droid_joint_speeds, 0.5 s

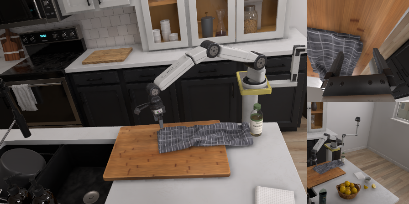R joints 57 58 56 0 66 3, 440 -510 86, 0 0 -100, -87 -50 0, 68. Camera 1486 -233 819, -84 -23 -49, -17 97 -16

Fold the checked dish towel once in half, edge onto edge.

[0.00, -0.01, 0.02, 0.00, -0.01, -0.28, 0.07]
